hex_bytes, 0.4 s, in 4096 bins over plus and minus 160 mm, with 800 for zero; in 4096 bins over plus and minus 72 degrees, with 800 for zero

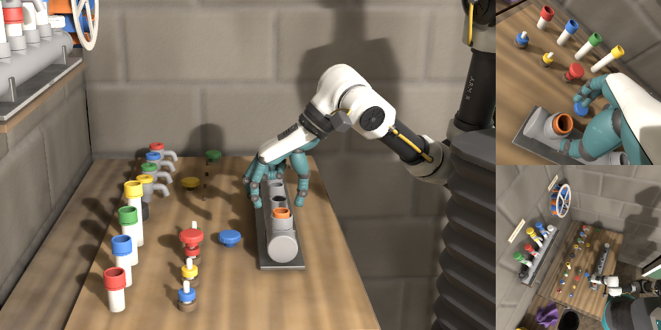R 53 423 1025, -2 100 2, -100 -2 -2, 57, tips 15 11 125, 24 83 125, 7 83 125, -10 40 66, -21 39 59. Base. Camera 552, 0 33 94, 100 0 0

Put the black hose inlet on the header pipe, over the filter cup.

5D0B2B80980F80E7E9534800800800800800800800800800800800800800800800800800800
